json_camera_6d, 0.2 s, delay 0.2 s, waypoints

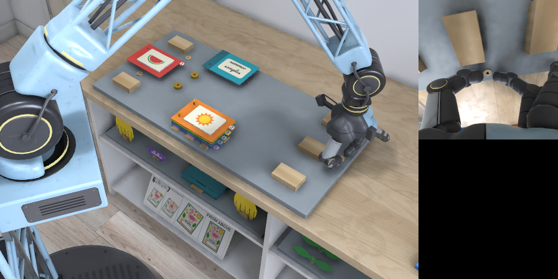R 333 46 1265, 4 67 74, 78 -48 40, 18, tips 0 -22 158, 30 125 157, 0 19 160, -30 125 157. Camera 973, 0 -69 -72
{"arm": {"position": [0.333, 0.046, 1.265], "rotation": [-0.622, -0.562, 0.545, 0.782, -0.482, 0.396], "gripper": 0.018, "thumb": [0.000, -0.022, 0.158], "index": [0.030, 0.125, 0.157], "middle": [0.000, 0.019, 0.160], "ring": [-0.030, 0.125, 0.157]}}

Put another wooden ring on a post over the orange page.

{"arm": {"position": [0.332, 0.049, 1.268], "rotation": [-0.623, -0.562, 0.545, 0.781, -0.482, 0.396], "gripper": 0.010, "thumb": [0.000, -0.018, 0.158], "index": [0.030, 0.124, 0.157], "middle": [0.000, 0.015, 0.160], "ring": [-0.030, 0.124, 0.156]}}
